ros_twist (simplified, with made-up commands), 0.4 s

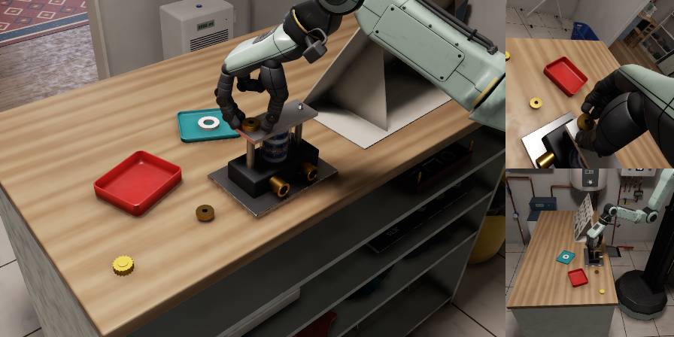R 631 82 149, -1 0 -100, 96 27 -1, 31, tips 19 31 149, 31 81 150, 8 81 150, -14 49 77. Camera 208 685 628, 45 -64 -62, -81 -58 2

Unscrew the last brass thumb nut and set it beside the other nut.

twist: {linear: {x: 0.000, y: 0.001, z: 0.000}, angular: {x: 0.02, y: 0.00, z: -1.23}}
gripper: {position: 0.031}
thumb: {thumb_x: 0.000, thumb_y: 0.000, thumb_z: 0.000}
index: {index_x: 0.000, index_y: 0.000, index_z: 0.000}
middle: {middle_x: 0.000, middle_y: 0.000, middle_z: 0.000}
ring: {ring_x: 0.000, ring_y: -0.004, ring_z: 0.004}
